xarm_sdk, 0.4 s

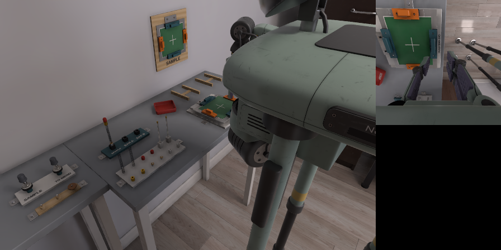R 439 -226 115, 1 -1 -100, -100 -5 -1, 39. Base. Camera -14 483 567, 58 -57 -58, -71 -70 -3
arm.set_servo_cartesian([439.1, -225.8, 114.8, -179.5, -0.5, -87.0])
arm.set_gripper_position(275)
base.move(0.0, 0.0, 0.0)

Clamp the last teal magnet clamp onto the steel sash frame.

arm.set_servo_cartesian([390.0, -174.1, 148.3, -179.5, -0.5, -87.0])
arm.set_gripper_position(352)
base.move(-0.1, 0.0, 0.0)
